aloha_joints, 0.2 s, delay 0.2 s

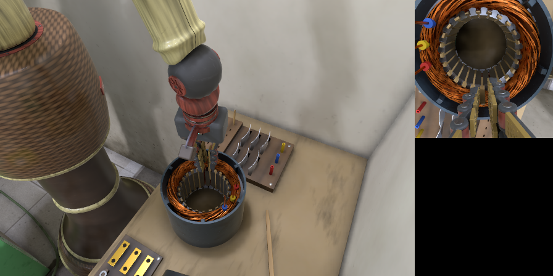R joints 45 24 47 86 16 25 -117, 426 -339 155, 6 10 -99, -85 53 0, 11. Torso joints 391. Camera 335 -710 684, 16 63 -76, 96 -29 -4
[0.780, 0.418, 0.823, 1.499, 0.275, 0.436, -2.049, 0.09, 0.391]

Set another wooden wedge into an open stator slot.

[0.779, 0.386, 0.808, 1.518, 0.259, 0.464, -2.030, 0.08, 0.391]
